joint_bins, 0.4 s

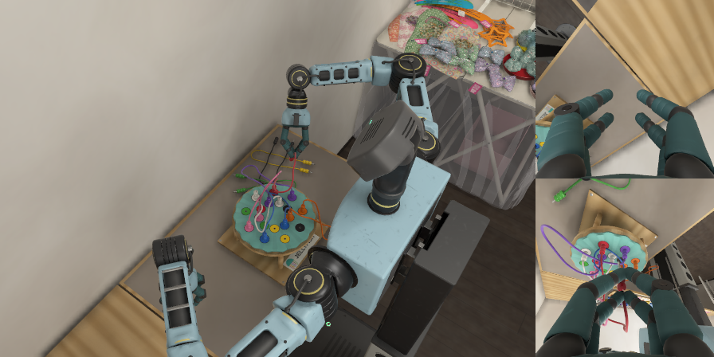R joints 99 64 -100 105 -55 84 5, 400 -194 258, -29 45 -84, -84 -55 0, 0, tips 18 -4 132, 19 6 133, -19 5 132, -19 -7 132. L joints 75 88 -73 128 -89 92 87, 363 337 230, 0 0 -100, 68 73 0, 30, tips 18 23 131, 19 -23 131, -19 -23 131, -19 23 131. Torso joints 753. Base. Camera -99 628 1360, 36 -50 -79, -81 -59 0

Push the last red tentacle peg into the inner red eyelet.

133 73 132 76 138 163 86 0 128 128 128 128 128 128 128 128 128 128 128 128 128 128 128 128 128 128 128 68 128 128 128 128 128 128 128 128 128 128 128 128 127 128 128 128
